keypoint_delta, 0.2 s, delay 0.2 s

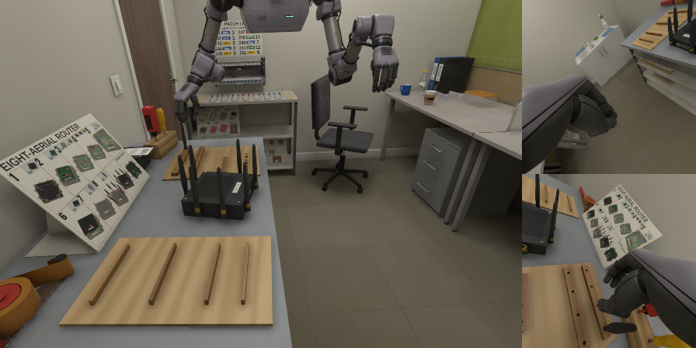R -301 313 1085, 1 100 -1, -69 0 -72, 31, tips 15 24 124, 23 70 125, 5 70 125, -11 40 66, -27 38 59. L 401 199 993, 0 100 -1, 11 1 99, 0, tips 14 -38 124, 20 -48 125, 5 -49 125, -11 -51 122, -29 -52 109. Base. Camera 1366, -2 47 88, 100 3 0

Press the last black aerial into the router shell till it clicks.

R450504566507501474486500533t500500500i500500500m500500500r500500500l500500500 L500500500499500499499500499t501497499i500497500m500501499r499499500l500500500 B500500500
